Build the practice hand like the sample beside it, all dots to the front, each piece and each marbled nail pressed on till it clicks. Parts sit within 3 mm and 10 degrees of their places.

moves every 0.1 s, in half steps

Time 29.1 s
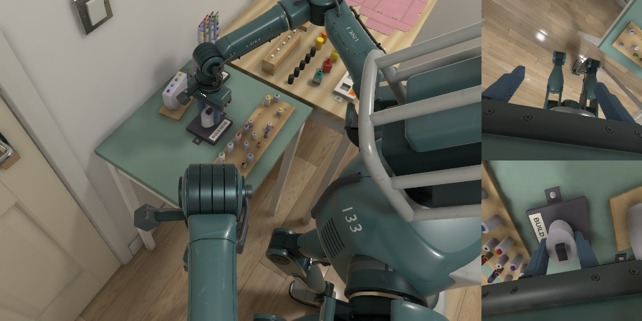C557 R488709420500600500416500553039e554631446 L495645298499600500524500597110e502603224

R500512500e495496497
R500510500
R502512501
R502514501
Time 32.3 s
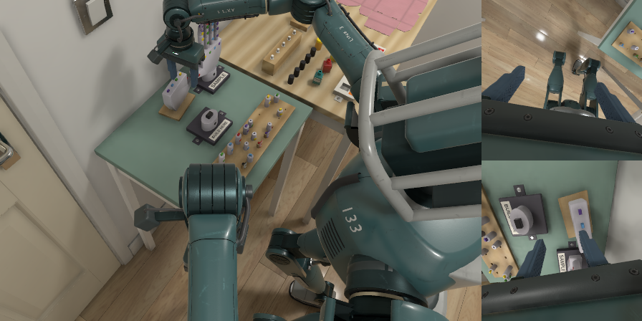C557 R468687436501600500409501541049e544625439 L495645298499600500524500597110e502603224

R443500548502490501500
R466522529
R487528513502498501500
hold
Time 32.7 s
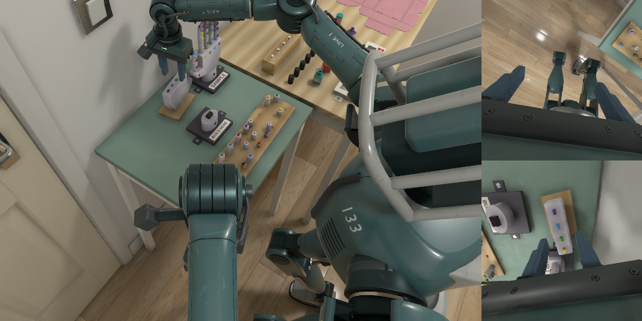C557 R462690441500600500407500537042e536629435 L495645298499600500524500597110e502603224

hold
R500500500
hold
hold
R500522493
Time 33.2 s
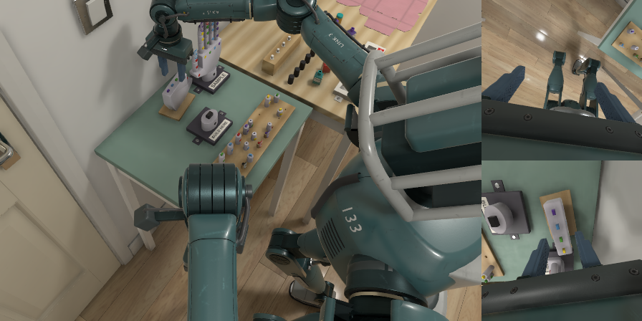C557 R462691441500600500407500538042e536629435 L495645298499600501524500597110e502603225

R500540488
R501550491
R500544496
R501530498
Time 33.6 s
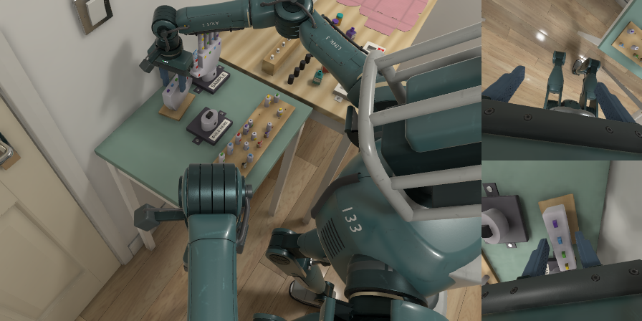C557 R462700439500600500407500538042e535632435 L495645298499600500524500597110e502603225

R500518500500500500460
R499508502500500500460
R500502500500500500460
hold
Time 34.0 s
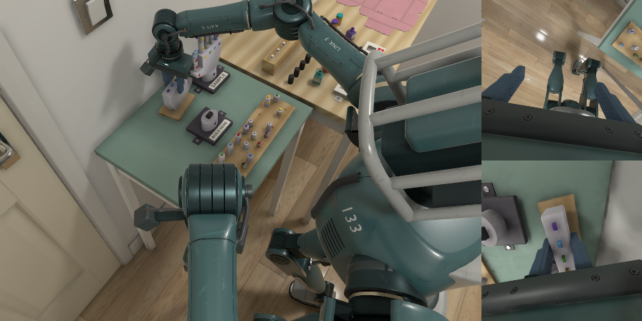C557 R462702440500600500407500538028e535634435 L495645298499600500524500597110e502603225

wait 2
R500496500
R500484500
R499464502
R499436502
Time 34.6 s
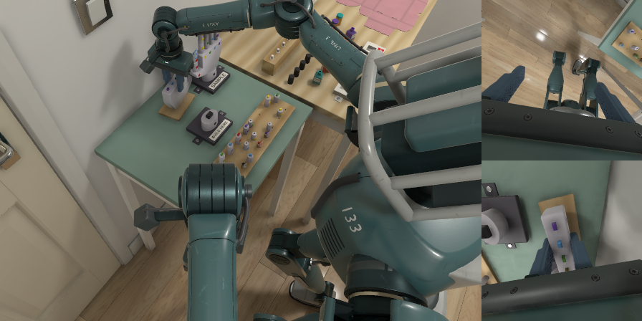C557 R462699440500600500407500538028e535632435 L495645298499600500524500597110e502603224

R500412500
R501394498e503452490
R502386497e501448487
R503382495e500450484
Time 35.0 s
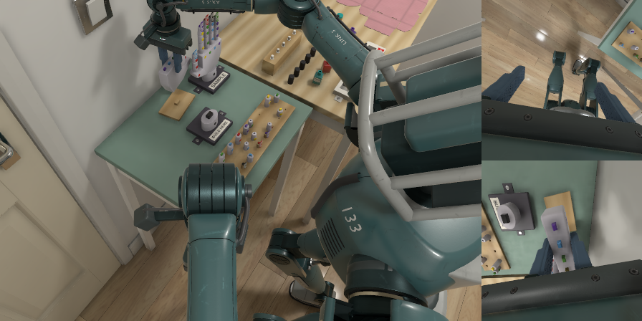C557 R462678440500600500407500538028e536623434 L495645298499600500524500597110e502603225

R506384494500502500500e499454483
R509396493e499460483
R510410492e501464482
R509434493500508500500
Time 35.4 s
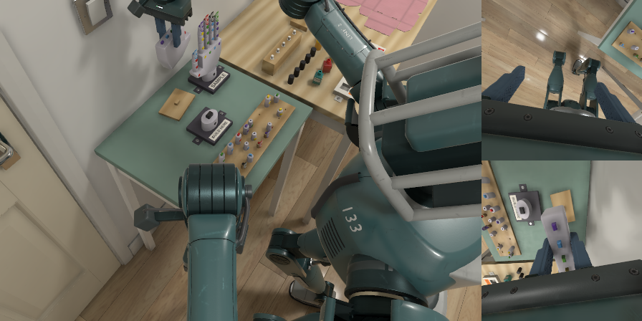C557 R464657438500600500408500538028e537615430 L495645298499600500524500597110e502603224

R509452493500518500500
R509464493500538500500
R511466493500556500500
R513468489500570500500
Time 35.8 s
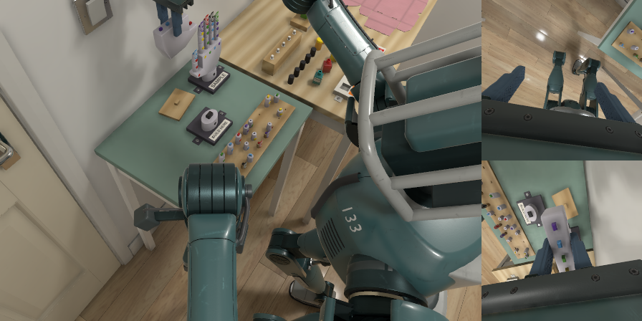C557 R465648437500600500420500560028e537611429 L495645298499600500524500597110e502603225

R518474485500576500500
R525482482502582501500
R527494481502582501500e533482515
R526506480499582502500e533486515
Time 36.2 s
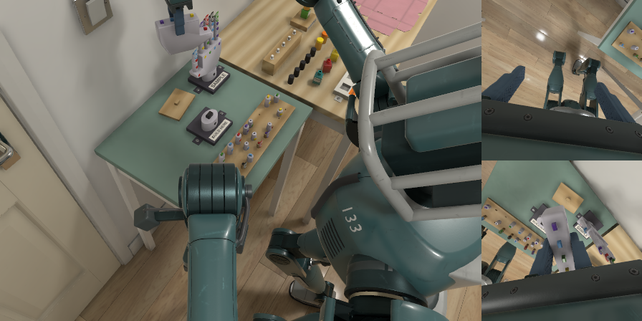C557 R470644433500600501465500594028e542607430 L495645298499600500524500597110e502603225

R523516481499582502500e530490516
R522522483500582500500e527496514
R521524485500582500500e525496513
R521526485499582502500e523498512
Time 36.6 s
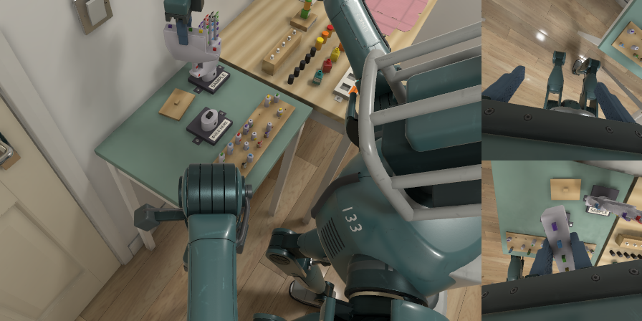C557 R475649430500600500522500597028e548606434 L495645298499600500524500597110e502603224

R518526485499584502500e522498511
R518526485500584500500
R518528485500582500500e514510515
R517528487500582500500
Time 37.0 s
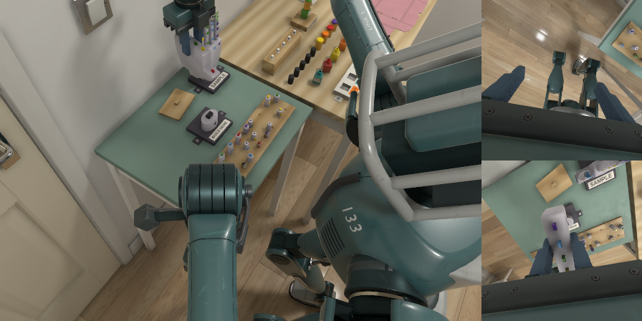C557 R479655426500600500573500568028e552606436 L495645298499600501524500597110e502603224

R518528490500582500500
R517528487500582500500e514518515
R517530487499582502500e514518515
R516532489499582502500e512516514
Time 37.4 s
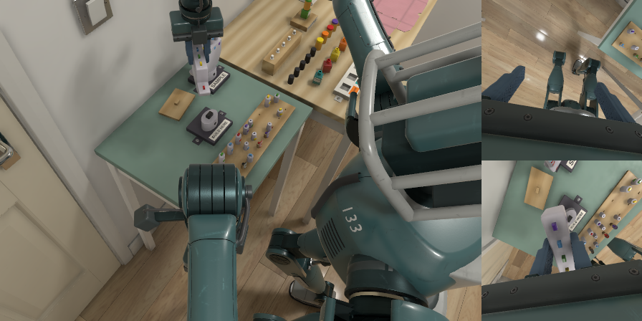C557 R482661424500600500599500516028e555610439 L495645298499600500524500597110e502603224

R516528489500582500500e511516513
R514530488500578500500
R513532489500570500500
R512532491500554500500
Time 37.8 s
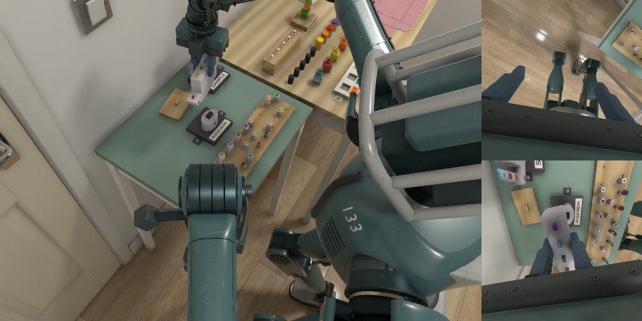C557 R485668422500600500592500462028e557612441 L495645298499600500524500597110e502603224

R512534491500536500500
R511544493497518501500
R511552493e503532514
R508556495e502532513
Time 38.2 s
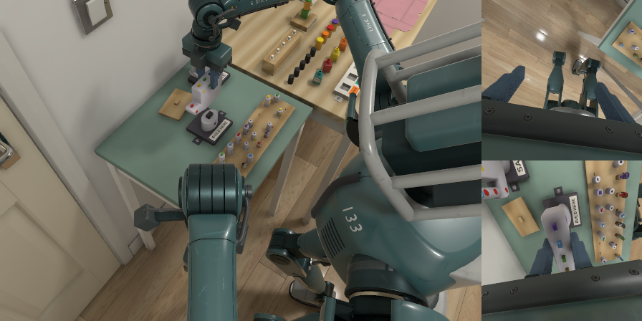C557 R488677420500600499585499447028e558616443 L495645298499600501524500597110e502603224

R502550497e496524507
R501530498
hold
hold
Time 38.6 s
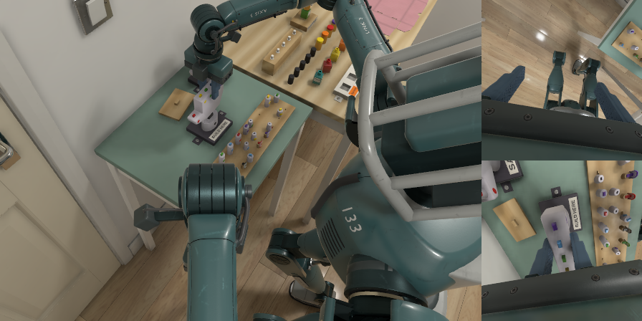C557 R488684420500600499585499447028e558619444 L495645298499600501524500597110e502603224

R500498500
R500500500
R498506499
R498514496
R498520496
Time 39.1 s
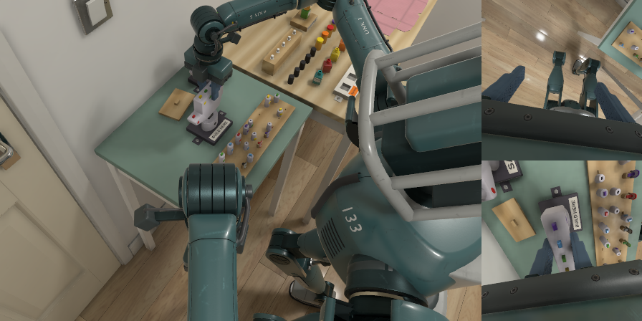C557 R488685419500600499585499447028e557620444 L495645298499600500524500597110e502603224

R499520497502500501500
R501514498
R501510498
R500510500
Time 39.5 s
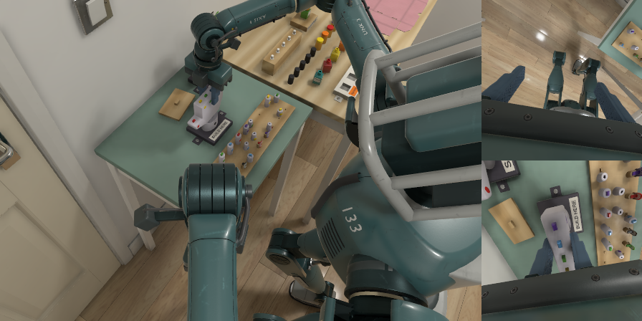C557 R488688419500600500585500447028e557621444 L495645298499600501524500597110e502603224

R500514500
R499520502
R501524503
R501532503
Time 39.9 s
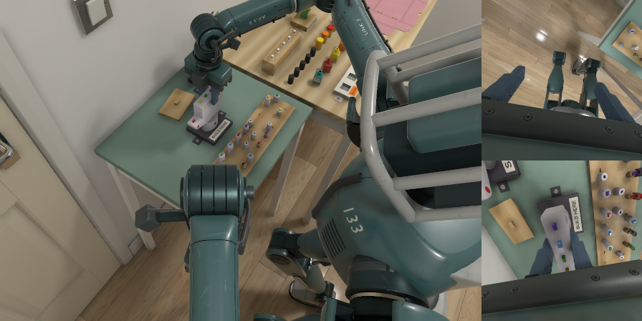C557 R488688419500600501585500447028e556621444 L495645298499600501524500597110e502603224

R502540501
R501548503
R501554503
hold
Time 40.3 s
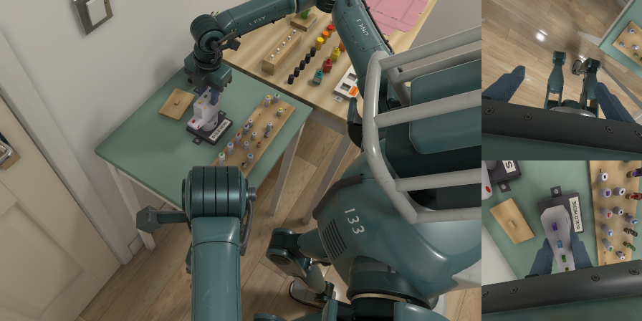C557 R488689419500600502585501447028e555621444 L496645298499600501524499597110e502603224

hold
R502544504
R502534504
R502524504
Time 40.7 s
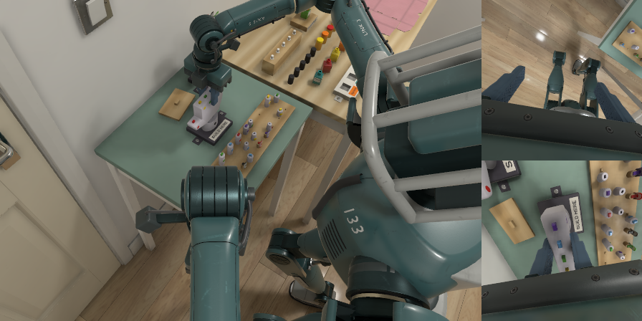C557 R488689419500600502585501447028e556621444 L495645298499600501524500597110e502603224

R502516504
hold
hold
hold
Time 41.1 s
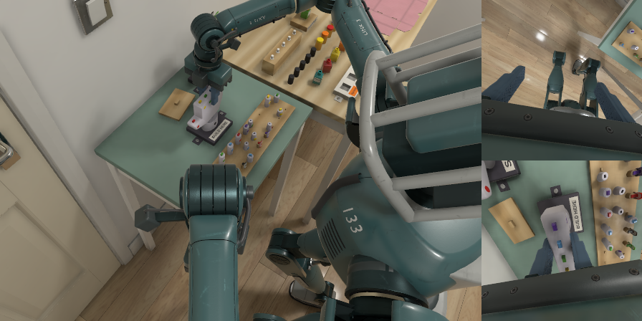C557 R488689419500600500585501447028e556621445 L495645298499600501524500597110e502603224

hold
R501504503
R501494503
R502480501
R502468501
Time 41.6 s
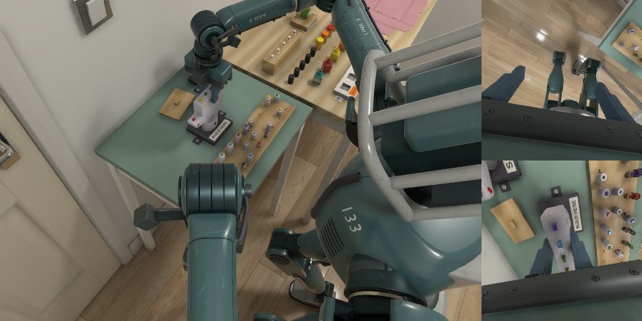C557 R488686419500600500585500447028e557621445 L495645298499600500524500597110e502603225

R500474500
hold
hold
hold
R499508497
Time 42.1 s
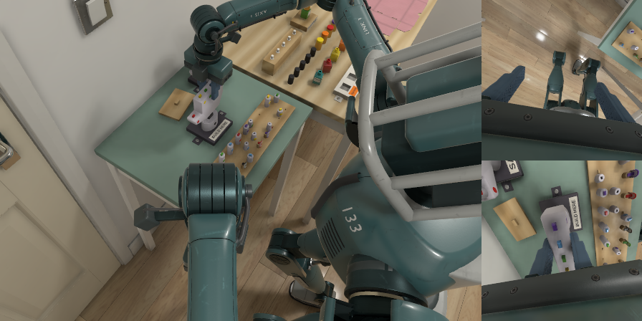C557 R488684419500600500585500447028e557620445 L495645298499600500524500597110e502603225

R499516497
R501520498
R500518500
R500516500
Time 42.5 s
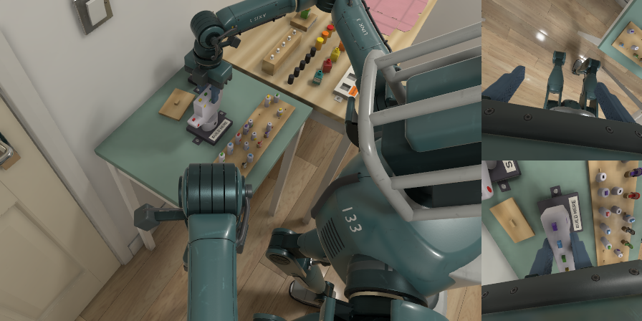C557 R488687419500600500585500447028e557621445 L495645298499600500524500597110e502603225

R500514500
R500512500
R500516500
R500520500
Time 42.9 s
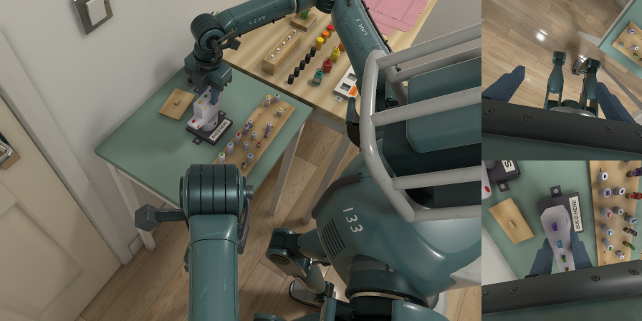C557 R488689419500600501585501447028e556621445 L495645298499600501524500597110e502603224

R502526501
R502534501e497506501
R502542501
R501550503
